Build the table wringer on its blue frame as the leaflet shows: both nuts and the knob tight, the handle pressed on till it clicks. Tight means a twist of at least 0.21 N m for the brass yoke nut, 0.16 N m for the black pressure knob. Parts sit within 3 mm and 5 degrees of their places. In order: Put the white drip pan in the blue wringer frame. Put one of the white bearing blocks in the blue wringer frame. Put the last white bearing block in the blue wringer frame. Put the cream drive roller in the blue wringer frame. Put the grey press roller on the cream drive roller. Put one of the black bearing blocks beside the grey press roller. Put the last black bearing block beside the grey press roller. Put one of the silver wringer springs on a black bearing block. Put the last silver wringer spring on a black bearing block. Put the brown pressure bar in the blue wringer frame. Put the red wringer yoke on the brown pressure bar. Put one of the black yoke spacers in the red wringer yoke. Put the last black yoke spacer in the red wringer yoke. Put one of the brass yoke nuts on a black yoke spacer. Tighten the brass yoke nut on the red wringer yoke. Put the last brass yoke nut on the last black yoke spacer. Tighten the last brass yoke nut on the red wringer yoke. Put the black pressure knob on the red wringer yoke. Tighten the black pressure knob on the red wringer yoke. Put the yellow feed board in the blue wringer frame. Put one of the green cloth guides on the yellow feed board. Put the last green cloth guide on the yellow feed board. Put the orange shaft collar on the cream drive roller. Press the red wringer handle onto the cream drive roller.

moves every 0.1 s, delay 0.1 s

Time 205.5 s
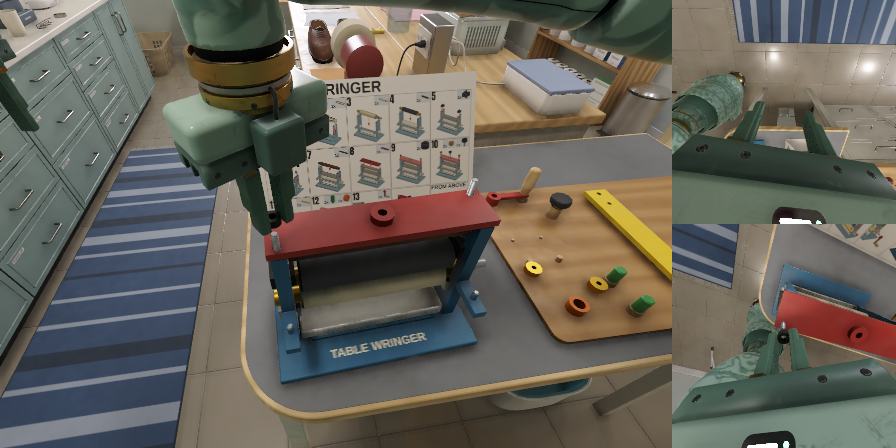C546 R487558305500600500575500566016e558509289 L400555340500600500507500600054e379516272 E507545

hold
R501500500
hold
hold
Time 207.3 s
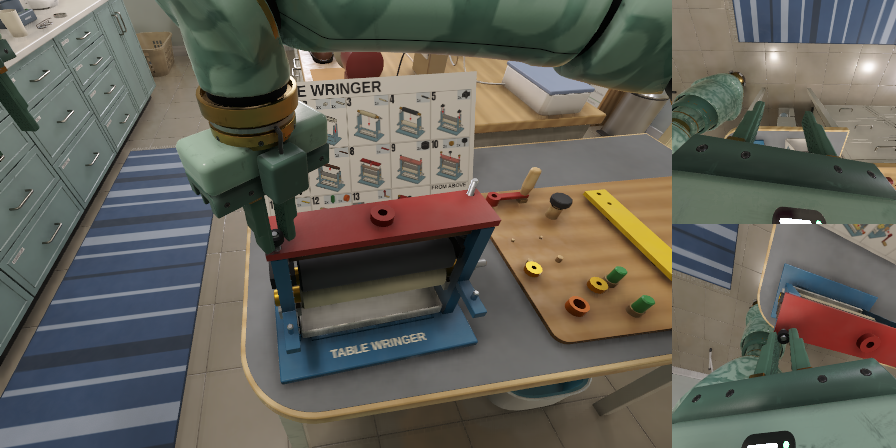C546 R487564305500600501575500566016e558512291 L400555340500600500507500600054e379516272 E507545

R501505499
R501504499
R501504499
R501505499
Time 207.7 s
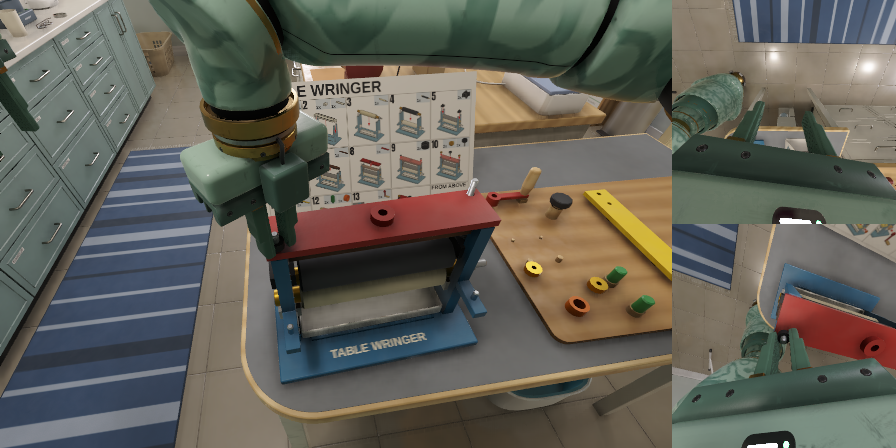C546 R487566305500600501575500566016e559513291 L400555340500600500507500600054e379516272 E507545

R501505499
R501506499
R500500500500500500500
R500500499
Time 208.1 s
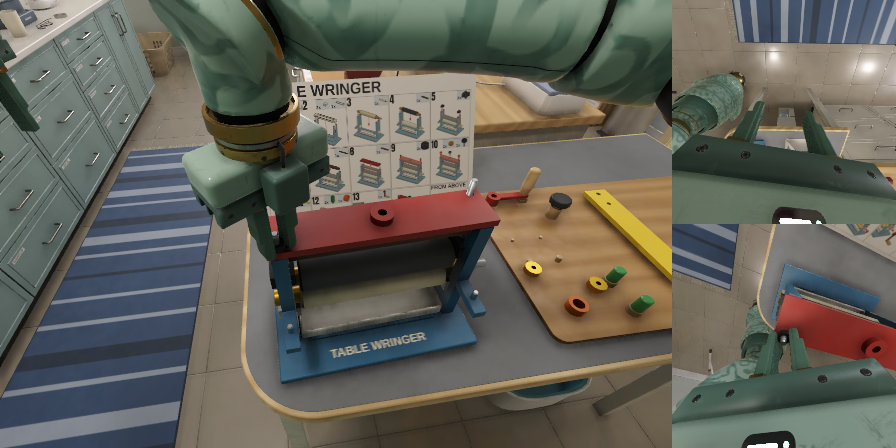C546 R487566305500600501575500566016e558514291 L400555340500600500507500600054e379516272 E507545

hold
hold
hold
hold
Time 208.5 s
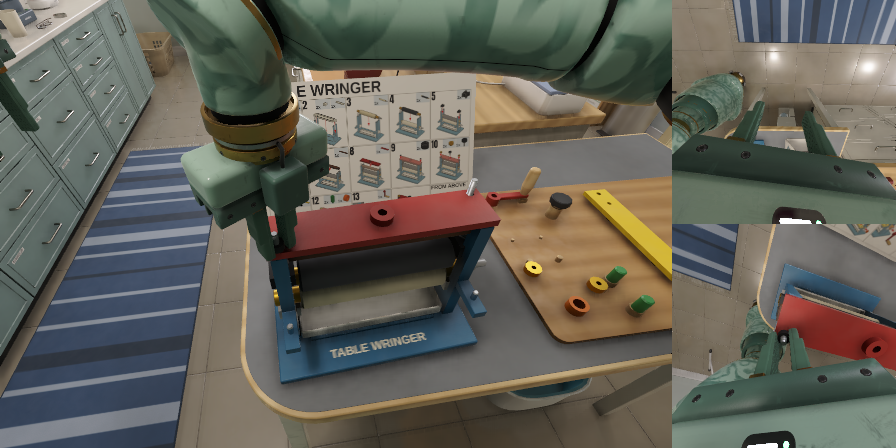C546 R487566305500600501575500566016e558513291 L400555340500600500507500600054e379516272 E507545

R501500499500500500523
hold
hold
R500499499
R500497499
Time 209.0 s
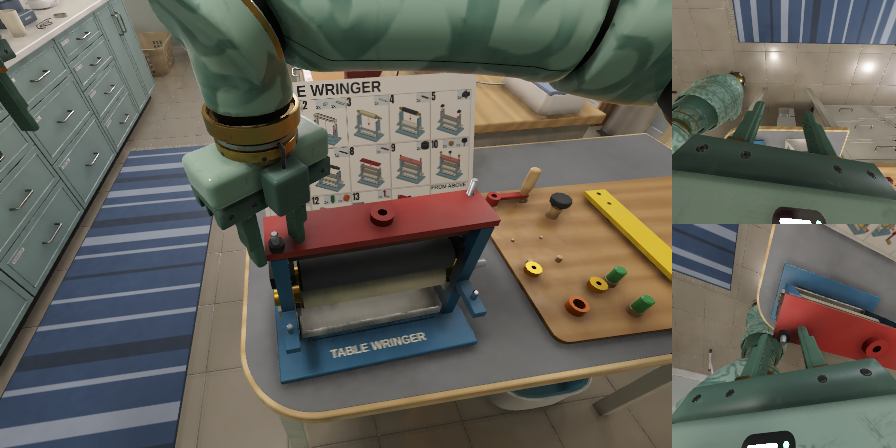C546 R487566305500600501575500566039e559513291 L400555340500600500507500600054e379516272 E507545

R500486499
R501472501
R509466508500502500500
R519468517499504499500
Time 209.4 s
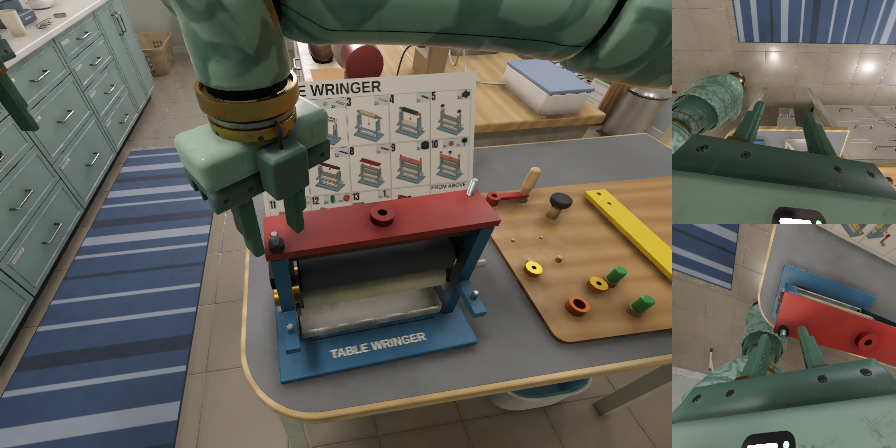C546 R488558305499600501575500566039e559507289 L400555340500600500507500600054e379516272 E507545

R530484526499504499500
R537502532500504500500
R539512534500504500500
R538515534500504500500
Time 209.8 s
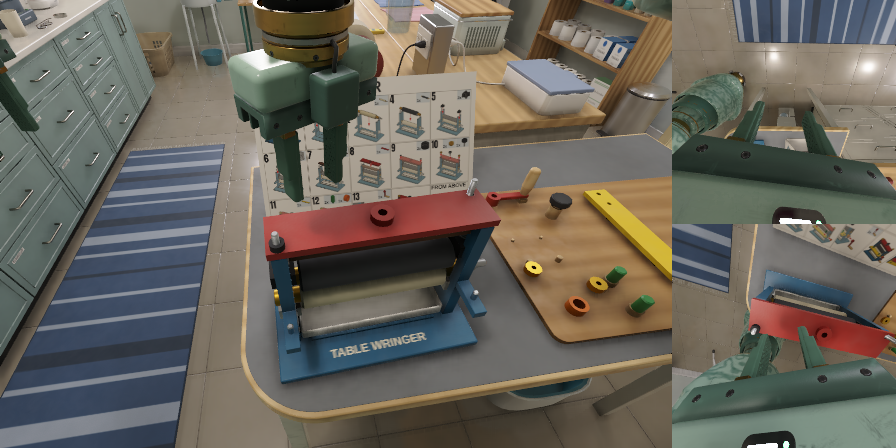C546 R501554318500600500579500561039e569507288 L400555340500600500507500600054e379516272 E507545

R538515534501505500500
R539515533501505499500
R540515532500504499500
R540515531500504500500
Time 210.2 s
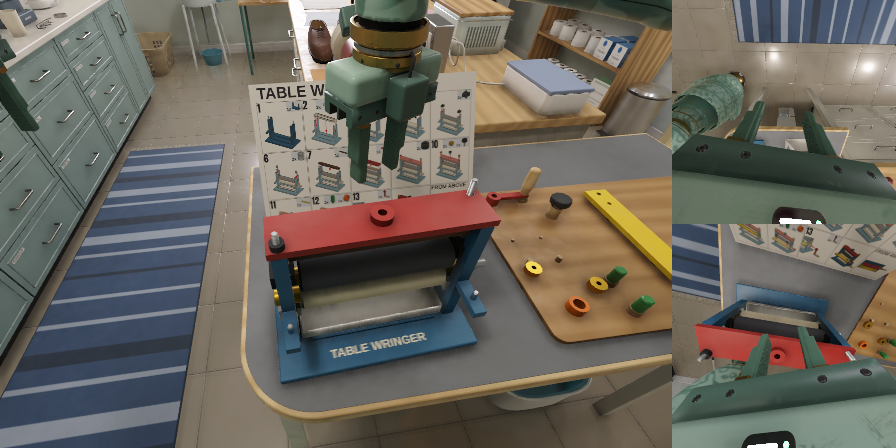C546 R519561333500600500583500555039e577511289 L400555340500600500507500600054e379516272 E507545

R542516528500504500500
R544516524501504499500
R546517519501504499500
R548517514500504500500
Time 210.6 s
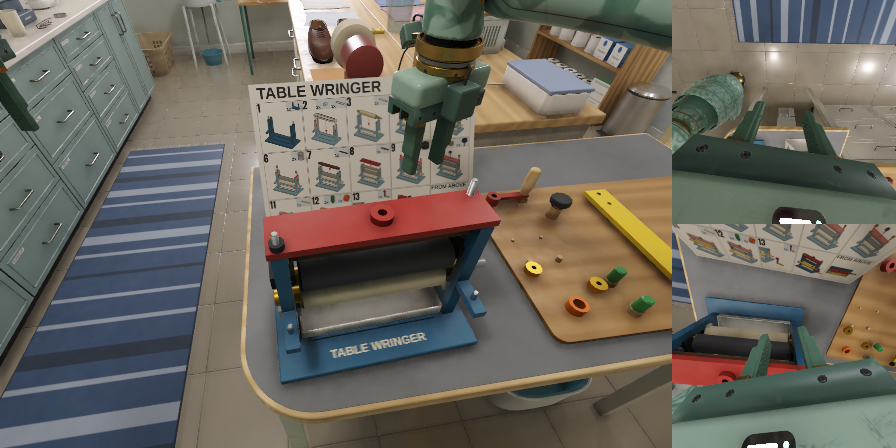C546 R538568345500600500586500550039e585516289 L400555340500600500507500600054e379516272 E507545

R549518509500505500500
R550518505500505500500
R550518501500504499500
R549518498500504499500
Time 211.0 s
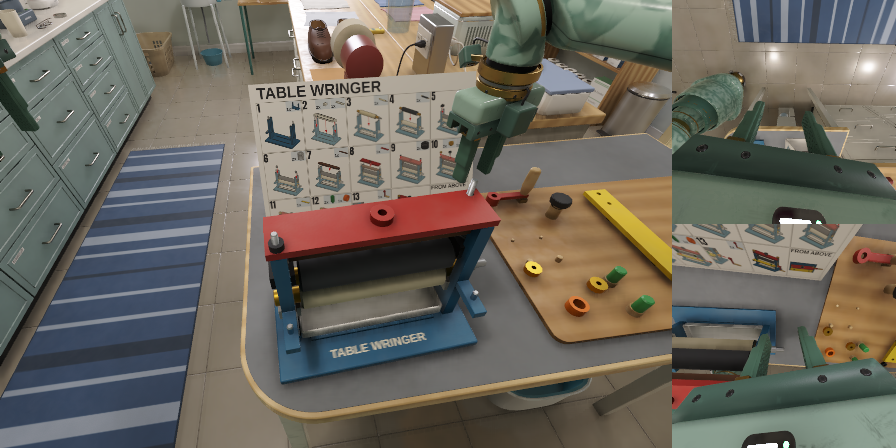C546 R560576349500600500590500544039e597521285 L400555340500600500507500600054e379516272 E507545

R549517495500504500500
R550517492501504500500
R550517489500504499500
R549517487500504499500
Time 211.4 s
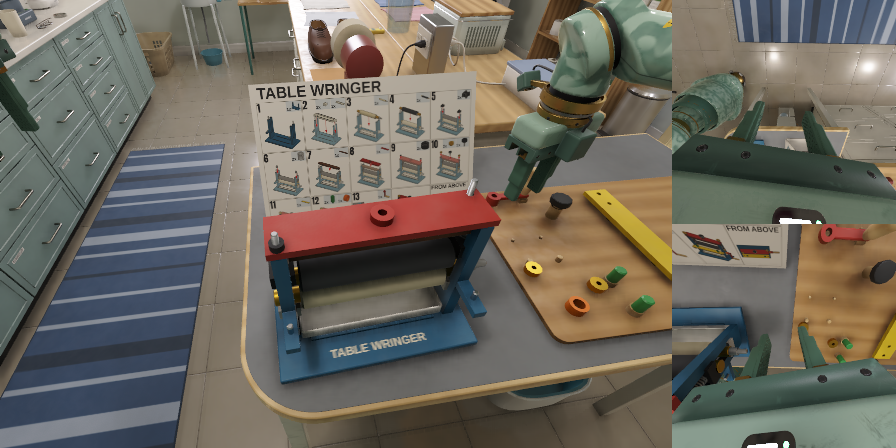C546 R582584347500600500592500538039e610526278 L400555340500600500507500600054e379516272 E507545

R548516486500505500500
R548516484500505500500
R548517482500504500500
R547516481500504500500
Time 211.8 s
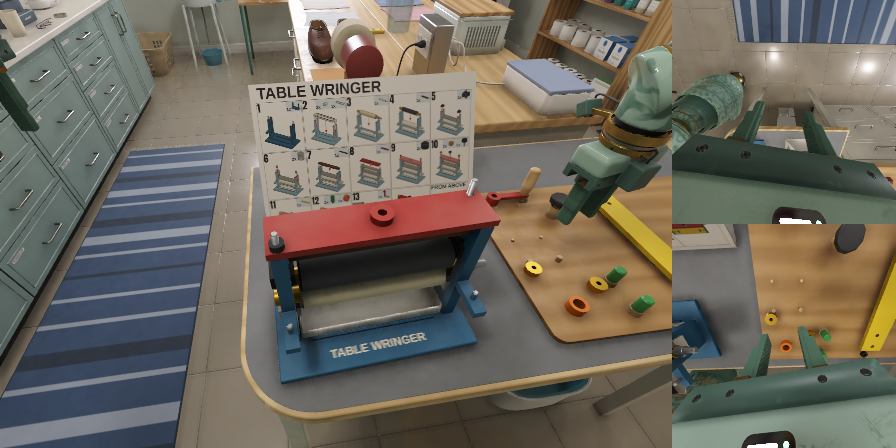C546 R604592340500600500595500532039e621530269 L400555340500600500507500600054e379516272 E507545

R546515479500504499500
R546516479500504499500
R546516478500504500500
R546515478500504500500
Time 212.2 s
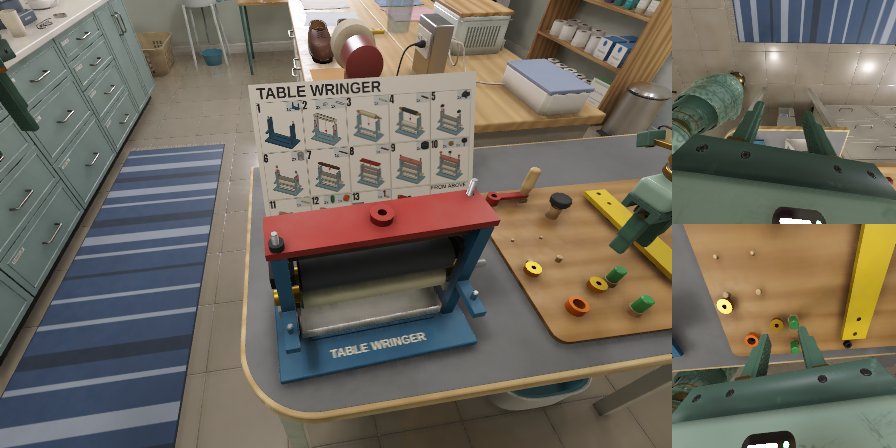C546 R625600331500600500597500526039e629534258 L400555340500600500507500600054e379516272 E507545

R546515478499505500500
R546516479499505500500
R544515480500504499500
R541514480500503499500
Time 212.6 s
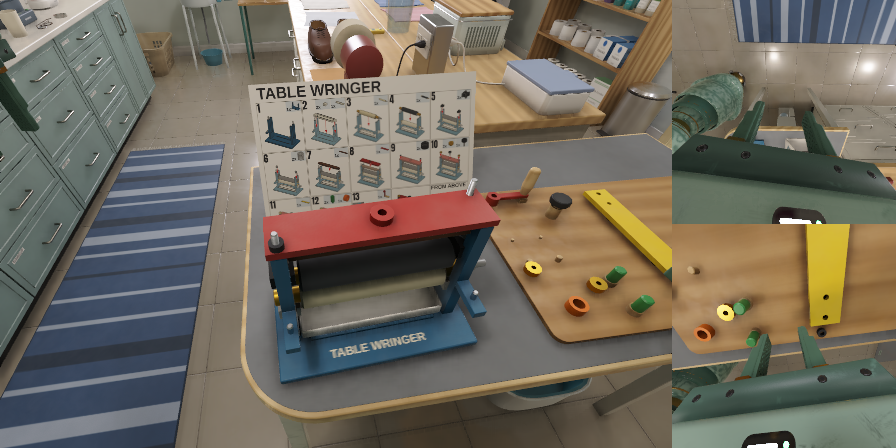C546 R645607322500600499598501519039e633538252 L400555340500600500507500600054e379516272 E507545

R533511483500503500500
R524508488
R514504494500501499500
hold
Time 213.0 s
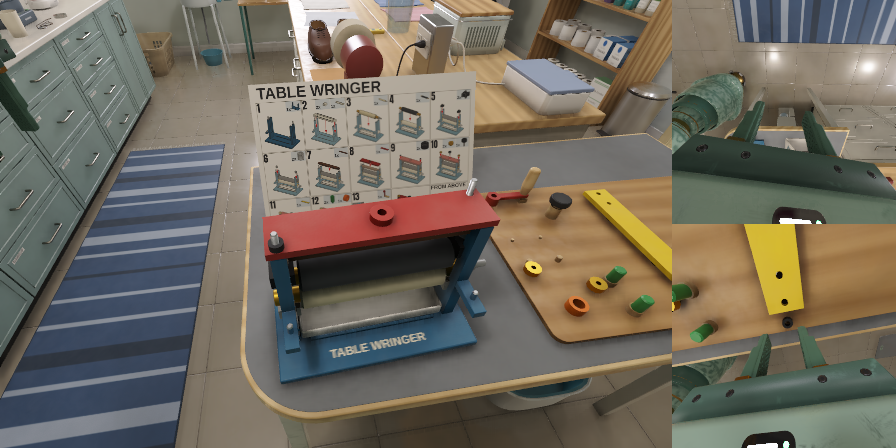C546 R658612316499600499599501516039e634540250 L400555340500600500507500600054e379516272 E507545

hold
hold
hold
hold
hold
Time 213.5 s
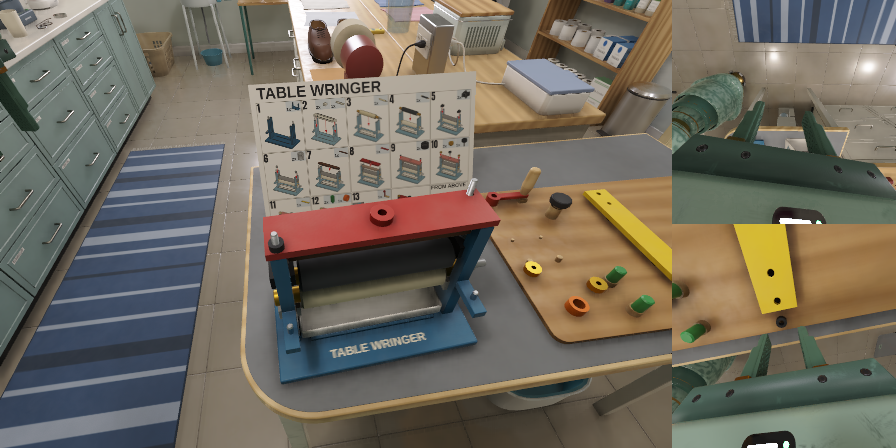C546 R659612316500600499599500515039e634540250 L400555340500600500507500600054e379516272 E507545

R499507502501500500500
R498515504
R498516504
R498513502
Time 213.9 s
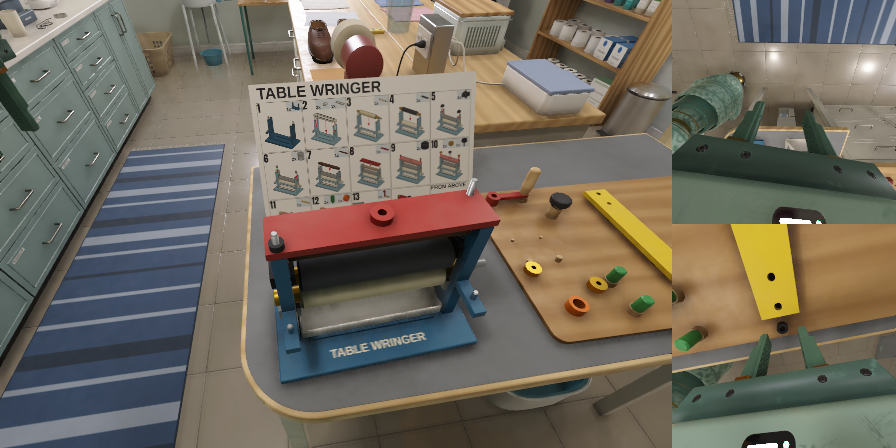C546 R658617317500600500599500515039e632543252 L400555340500600500507500600054e379516272 E507545

R499510500
R500508500
R500504500
hold
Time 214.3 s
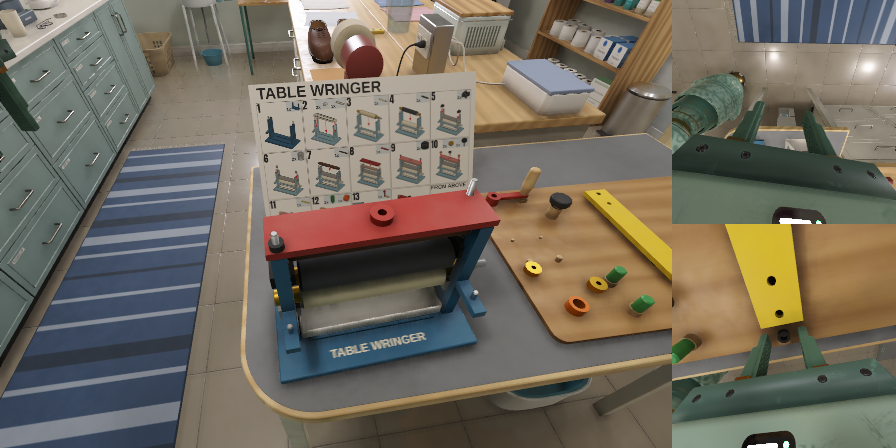C546 R658620317500600500599500515039e632544253 L400555340500600500507500600054e379516272 E507545

hold
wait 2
R500500500500500501461
hold
hold
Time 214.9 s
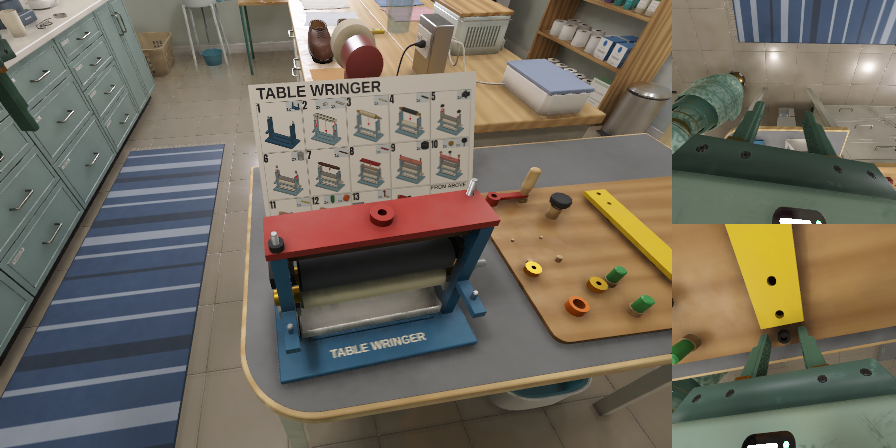C546 R658621317500600500599500515024e632545253 L400555340500600500507500600054e379516272 E507545

hold
hold
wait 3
R497486500500501500500
R493472500500502500500
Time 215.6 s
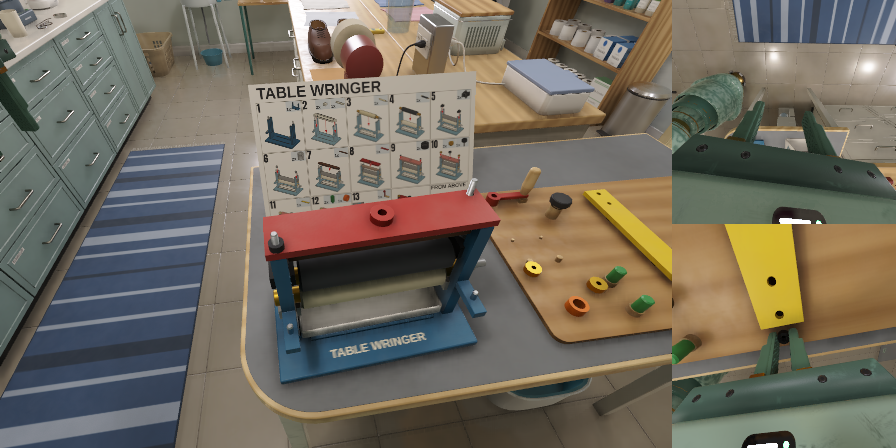C546 R658618318500600500599500515015e632543252 L400555339500600500507500600054e379516272 E507545

R480467501500503500500
R466469503500505500500
R459472504500506500500
R456474504500505501500
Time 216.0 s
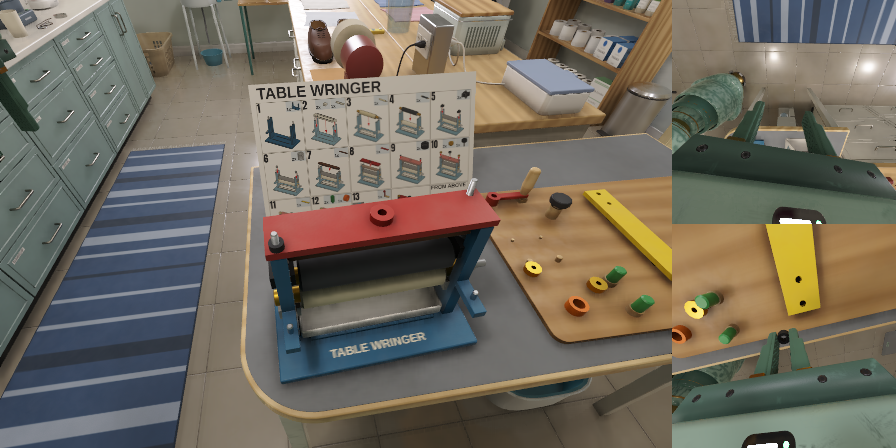C546 R645605319500600501600500508015e635537248 L400555340500600500507500600054e379516272 E507545

R455475503499505501500
R455475504499506501500
R454475504500505501500
R454476504500505500500
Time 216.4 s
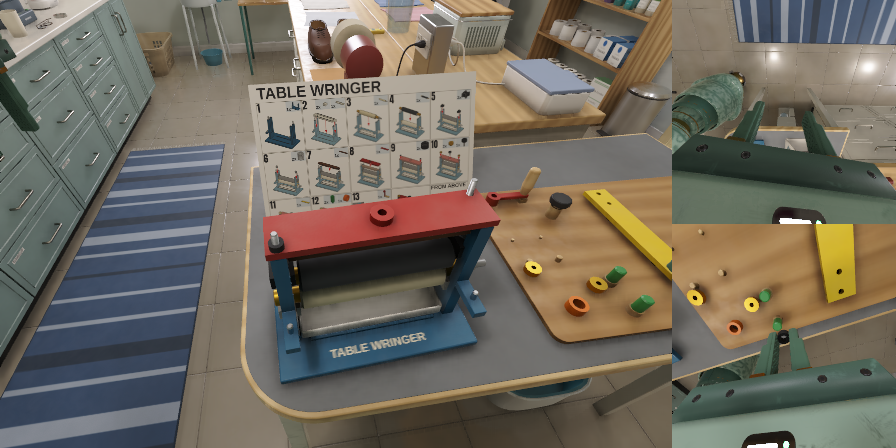C546 R625594320500600501600500500015e634533248 L400555340500600500507500600054e379516272 E507545

R454476504500505500500
R454475504499505501500e491486515
R455475504499506501500e489485517
R455475504500506500500e488487518
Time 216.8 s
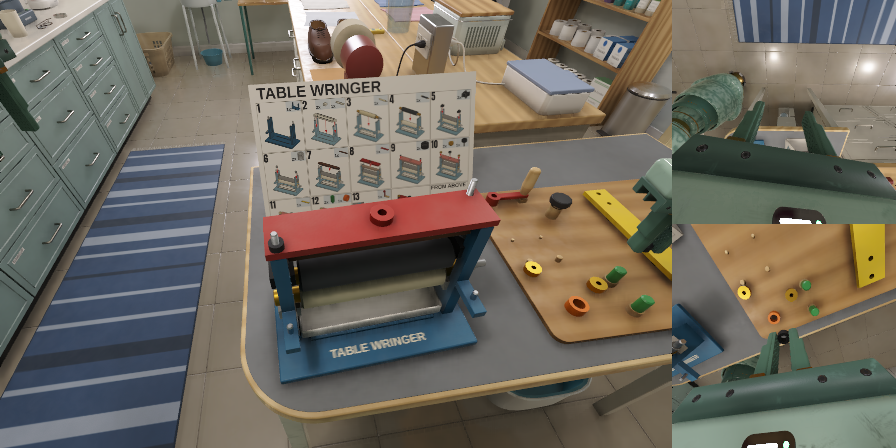C546 R605583322500600500600500492015e630527254 L400555340500600500507500600054e379516272 E507545

R455476504500505500500e487489518
R455476504500505501500e484488521
R455475504500505501500e482486521
R455475504500505500500e480486521
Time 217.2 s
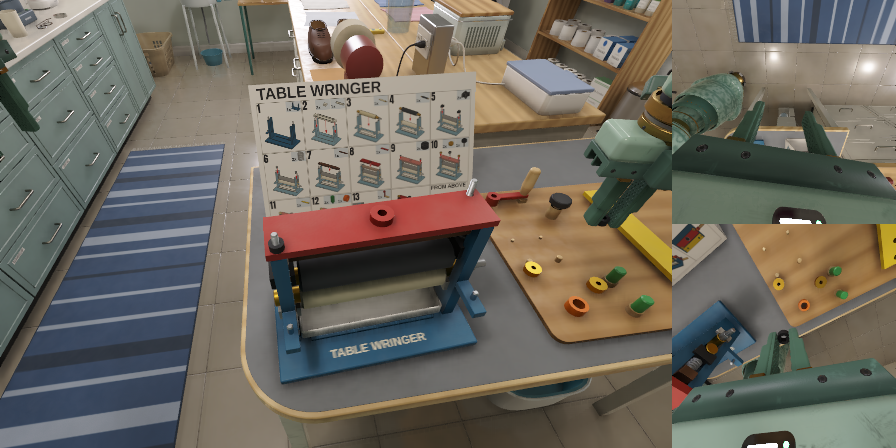C546 R585572324500600500599500483015e624522263 L400555340500600500507500600054e379516272 E507545

R455476504500505500500e478485520
R455476504500505501500e475486522
R456476504500505501500
R456476504500505500500
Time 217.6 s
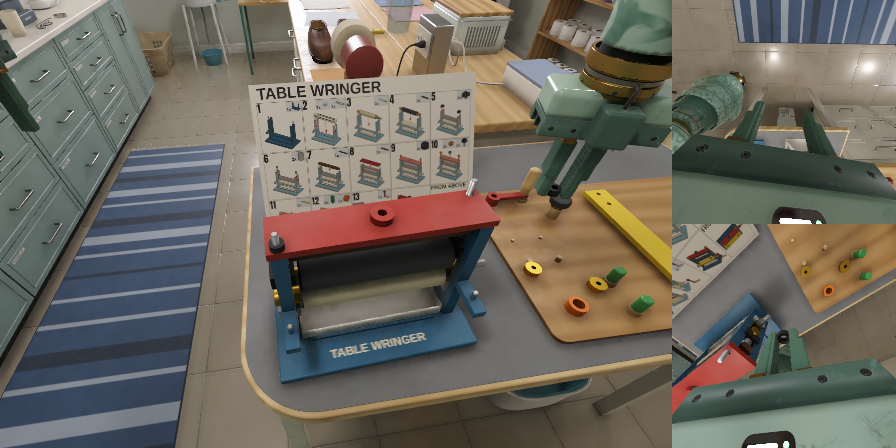C546 R565561326500600500597500476015e613515273 L400556340500600500507500600054e379516272 E507545

R457480504500505500500
R460487504500504500500
R471500502500503501500
R483509501501502501500
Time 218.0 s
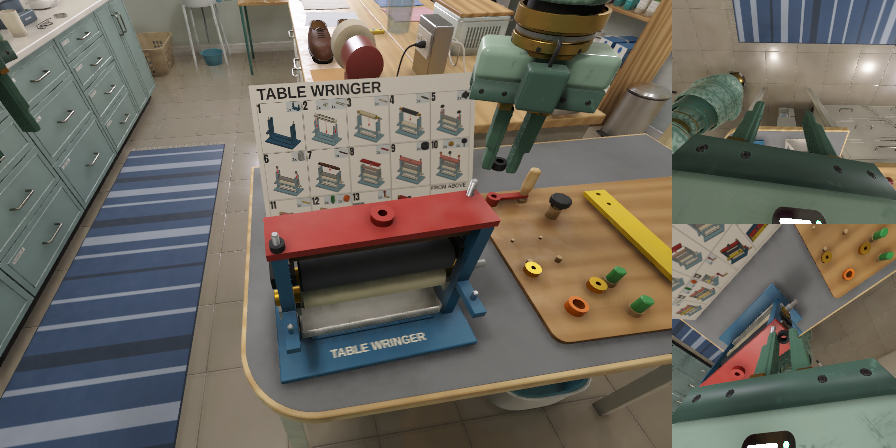C546 R548556328500600500595500469015e601512280 L400556340500600500507500600054e380516272 E507545

R494508500
R499503499
R500500499500501500500
hold
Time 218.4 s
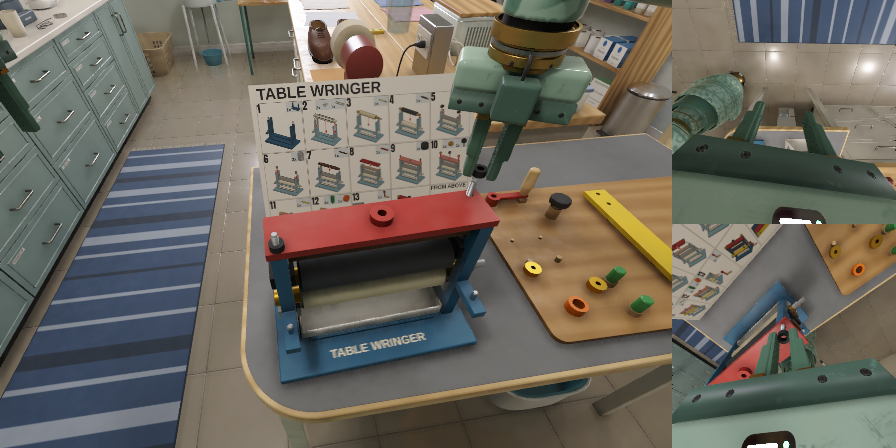C546 R546558328500600500595500468015e600513281 L400556340500600500507500600054e379516272 E507545

hold
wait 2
R500500499
R499502499
R498504500501500501500
